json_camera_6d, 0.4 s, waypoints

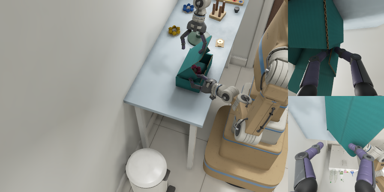R 239 -234 1533, -11 83 54, 93 28 -24, 68, tips 0 -43 146, 0 42 147. L 248 -89 1611, -68 -35 65, -68 64 -36, 0, tips 0 3 145, 0 -11 146. Base. Camera 1394, -8 -56 -82
{"right": {"position": [0.239, -0.234, 1.533], "rotation": [0.357, -0.477, 0.803, 0.927, 0.285, -0.243], "gripper": 0.068, "thumb": [0.000, -0.043, 0.146], "index": [0.000, 0.042, 0.147]}, "left": {"position": [0.248, -0.089, 1.611], "rotation": [0.285, 0.684, 0.671, -0.678, 0.639, -0.363], "gripper": 0.000, "thumb": [0.000, 0.003, 0.145], "index": [0.000, -0.011, 0.146]}, "base": [0.000, 0.000, 0.000]}

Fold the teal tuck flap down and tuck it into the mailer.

{"right": {"position": [0.262, -0.218, 1.543], "rotation": [0.357, -0.477, 0.803, 0.926, 0.296, -0.235], "gripper": 0.069, "thumb": [0.000, -0.044, 0.146], "index": [0.000, 0.042, 0.147]}, "left": {"position": [0.249, -0.089, 1.613], "rotation": [0.283, 0.690, 0.666, -0.682, 0.633, -0.366], "gripper": 0.000, "thumb": [0.000, -0.006, 0.141], "index": [0.000, 0.015, 0.131]}, "base": [0.000, 0.000, 0.000]}
